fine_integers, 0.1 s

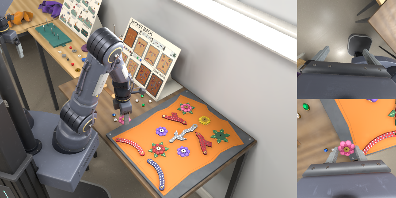R 257 -306 75, 0 1 -100, -80 -60 0, 54. L 339 300 259, 0 0 -100, 0 -100 0, 110. Base. Camera -645 -694 1086, 71 21 -68, 29 -96 0
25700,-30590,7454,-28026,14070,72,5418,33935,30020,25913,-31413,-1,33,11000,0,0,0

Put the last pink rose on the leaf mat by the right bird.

26533,-36009,7415,-28131,14029,24,4437,33927,30028,25917,-31406,-1,16,11000,3,-17,0
